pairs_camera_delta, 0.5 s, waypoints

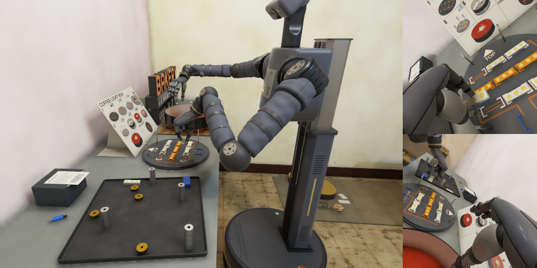R -130 -211 1325, -15 99 -5, -30 -9 -95, 96, tips 15 -12 123, 21 106 124, 4 106 125, -13 107 122, -28 104 102. L -77 18 1002, -2 93 37, 99 7 -10, 6, tips 16 -31 124, 16 -59 126, 6 -45 63, -10 -43 56, -22 -42 51. Base. Camera 504, 0 -93 -37

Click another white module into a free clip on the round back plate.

R: position x=+0 y=+0 z=+0 thumb thumb_x=+0 thumb_y=+0 thumb_z=+0 index index_x=+0 index_y=+0 index_z=+0 middle middle_x=+0 middle_y=+0 middle_z=+0 ring ring_x=+0 ring_y=+0 ring_z=+0 little little_x=+0 little_y=+0 little_z=+0 | L: position x=+0 y=+63 z=+26 rotation rx=+0.2 ry=+0.1 rz=-0.4 grip=-6 thumb thumb_x=+1 thumb_y=-11 thumb_z=-3 index index_x=+2 index_y=+12 index_z=-5 middle middle_x=+0 middle_y=+0 middle_z=+0 ring ring_x=+0 ring_y=+0 ring_z=+0 little little_x=+0 little_y=+0 little_z=+0 | base forward=+0 left=+0 turn_left=+0.0
